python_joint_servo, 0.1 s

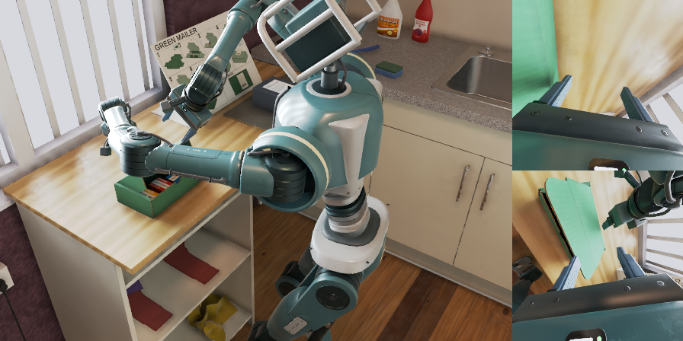R joints 133 0 -110 105 -85 76 23, 423 41 1114, 56 -12 -82, 80 -18 57, 68. L joints 93 15 -103 62 -72 58 -57, 613 15 972, 18 -38 -91, 96 -11 24, 90. Torso joints 416. Base. Camera -248 1047 1832, 33 -74 -59, -92 -40 -1
right.servo_j([2.313, 0.003, -1.911, 1.836, -1.487, 1.328, 0.397])
right.gripper.move(0.068)
left.servo_j([1.627, 0.268, -1.794, 1.080, -1.258, 1.004, -0.997])
left.gripper.move(0.090)
torso.move(0.416)
base.move(0.000, 0.000, 0.000)

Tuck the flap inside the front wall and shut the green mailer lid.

right.servo_j([2.312, 0.001, -1.913, 1.835, -1.490, 1.327, 0.399])
left.servo_j([1.633, 0.283, -1.800, 1.109, -1.265, 0.996, -0.973])
